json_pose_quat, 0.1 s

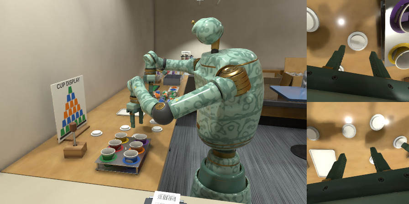R 402 -199 198, 1 0 -100, 0 100 0, 56. L 485 -4 86, 0 0 -100, 61 79 0, 57. Base. Camera 459 1087 518, -5 -96 -28, -100 6 -1
{"right": {"position": [0.402, -0.199, 0.198], "rotation": [0.003, 0.000, 1.000, 0.001], "gripper": 0.056}, "left": {"position": [0.485, -0.004, 0.086], "rotation": [0.002, 0.322, 0.947, -0.001], "gripper": 0.057}, "base": [0.000, 0.000, 0.000]}

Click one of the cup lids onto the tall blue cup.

{"left": {"position": [0.486, -0.005, 0.062]}}
